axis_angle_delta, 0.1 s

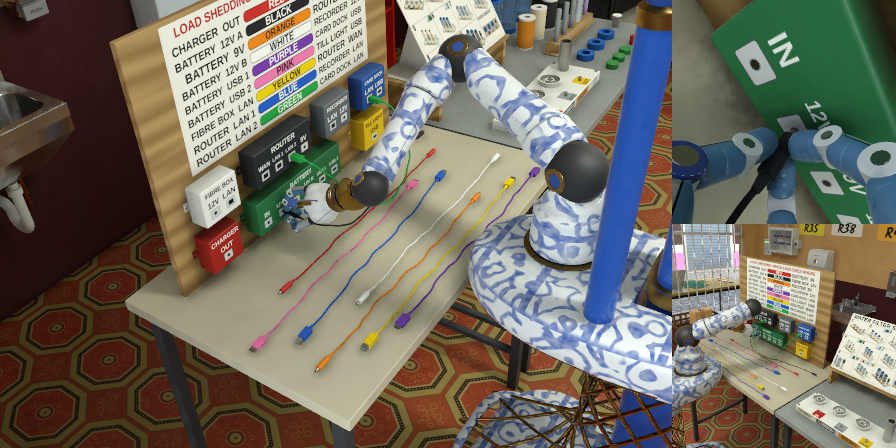R 623 172 67, 85 5 -52, 31 -85 42, 8, tips 0 -13 146, 10 6 144, -10 4 145. Base. Camera -273 1089 975, 52 -61 -60, -80 -60 -8

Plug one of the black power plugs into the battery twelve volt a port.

position: 0.4 0.0 -0.1; rotation: -0.04 -1.00 -0.08 3.0; gripper: 0.0; thumb: -0.2 2.0 -1.1; index: -1.3 -1.1 -0.9; middle: 2.0 -1.6 -1.6
base: 0.0 0.0 0.0
